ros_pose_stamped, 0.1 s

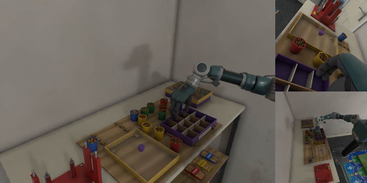R 532 -214 941, 0 5 -100, 21 98 5, 39, tips 15 20 125, 24 74 126, 6 74 126, -10 40 66, -22 40 57. Base. Camera 138 457 1412, 64 -64 -43, -70 -71 2
pose: {position: {x: 0.5320, y: -0.2141, z: 0.9409}, orientation: {x: -0.104, y: -0.994, z: -0.024, w: 0.001}}
gripper: {position: 0.0391}
thumb: {thumb_x: 0.0148, thumb_y: 0.0201, thumb_z: 0.1246}
index: {index_x: 0.0240, index_y: 0.0742, index_z: 0.1260}
middle: {middle_x: 0.0059, middle_y: 0.0741, middle_z: 0.1255}
ring: {ring_x: -0.0102, ring_y: 0.0402, ring_z: 0.0656}
little: {little_x: -0.0220, little_y: 0.0396, little_z: 0.0574}
base: {forward: 0.0000, left: 0.0000, turn_left: 0.000}

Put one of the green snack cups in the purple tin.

pose: {position: {x: 0.5772, y: -0.2219, z: 0.9457}, orientation: {x: -0.219, y: -0.976, z: -0.015, w: 0.000}}
gripper: {position: 0.0534}
thumb: {thumb_x: 0.0148, thumb_y: 0.0126, thumb_z: 0.1246}
index: {index_x: 0.0240, index_y: 0.0809, index_z: 0.1259}
middle: {middle_x: 0.0058, middle_y: 0.0811, middle_z: 0.1254}
ring: {ring_x: -0.0102, ring_y: 0.0401, ring_z: 0.0662}
little: {little_x: -0.0215, little_y: 0.0397, little_z: 0.0585}
base: {forward: 0.0000, left: 0.0002, turn_left: 0.000}
